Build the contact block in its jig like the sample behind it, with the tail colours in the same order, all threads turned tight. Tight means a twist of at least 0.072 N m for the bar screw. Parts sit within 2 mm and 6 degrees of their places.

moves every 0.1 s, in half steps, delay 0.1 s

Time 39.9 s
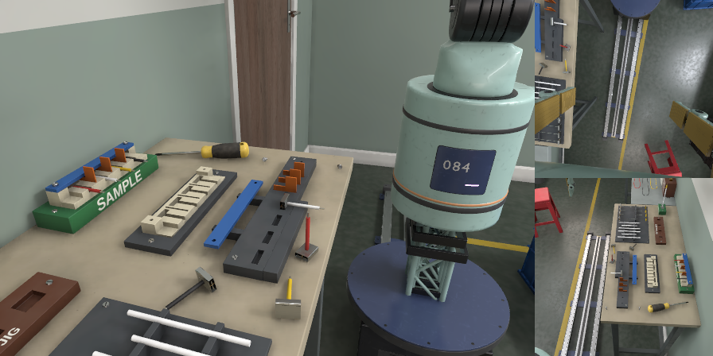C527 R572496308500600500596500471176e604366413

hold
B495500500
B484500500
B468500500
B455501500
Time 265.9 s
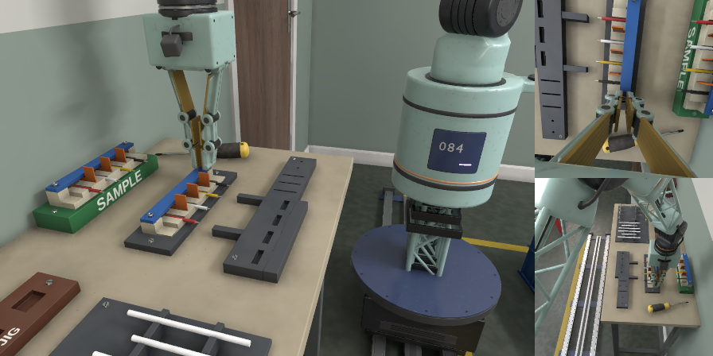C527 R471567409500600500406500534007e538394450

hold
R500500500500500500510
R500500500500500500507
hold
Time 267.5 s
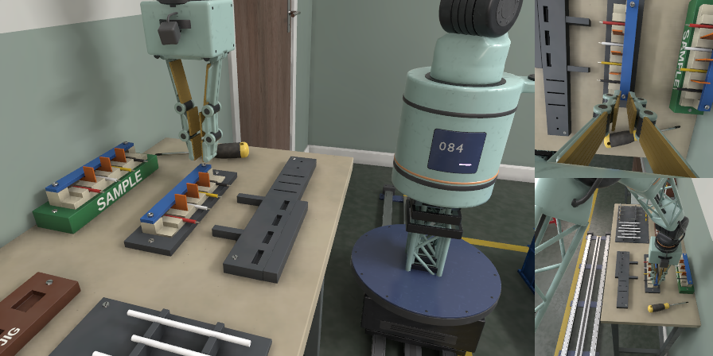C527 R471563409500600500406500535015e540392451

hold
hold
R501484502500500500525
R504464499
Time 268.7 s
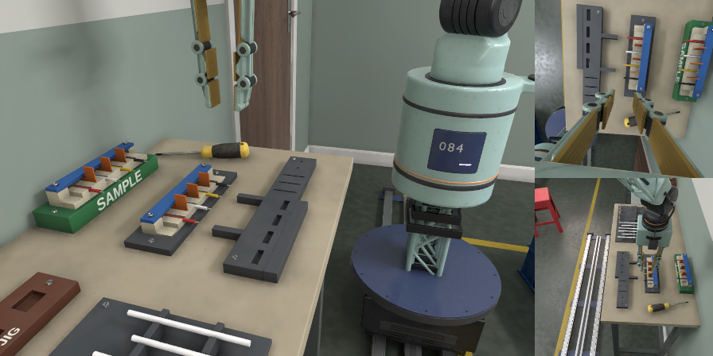C527 R486536405498600500406499535039e560377456

R514486495
hold
hold
R498500501
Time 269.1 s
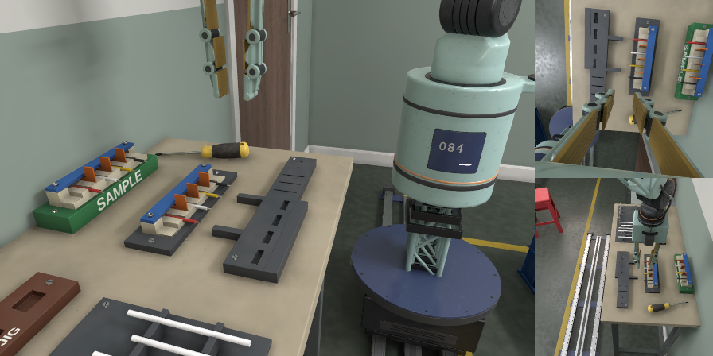C527 R488533404499600500406499535039e564375457

hold
hold
hold
hold
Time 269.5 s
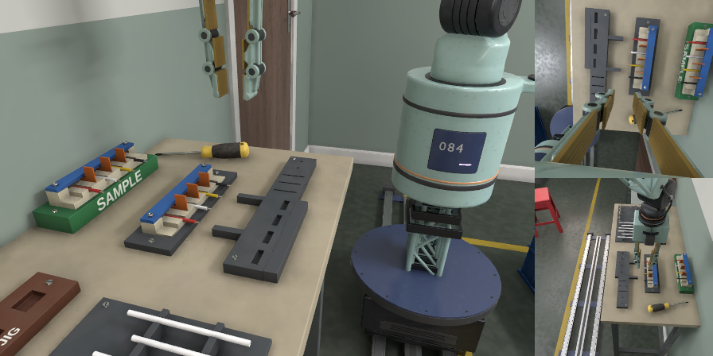C527 R488533404500600500406500535039e563375457

hold
hold
hold
hold
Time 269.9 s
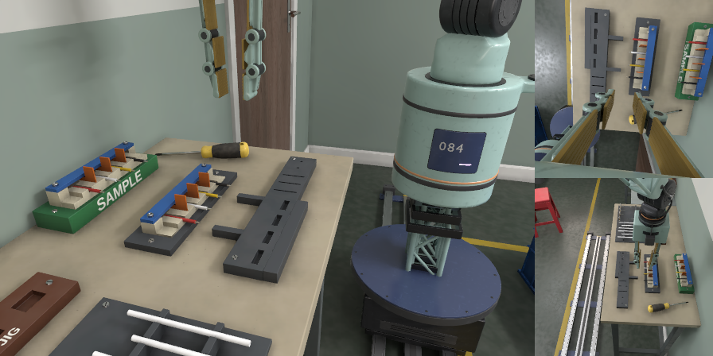C527 R488533404500600500406500535039e563375457

hold
hold
hold
hold
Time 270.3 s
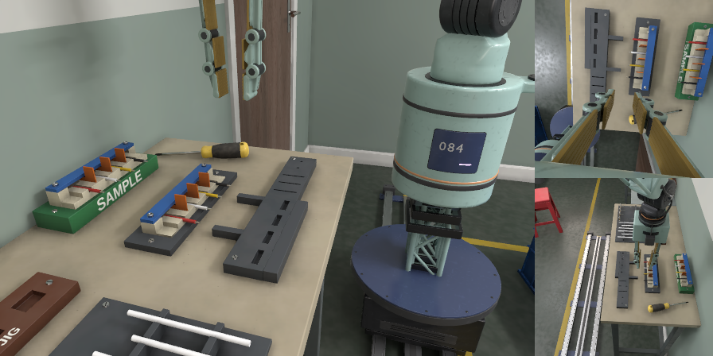C527 R488533404500600500406500535039e563375457

done
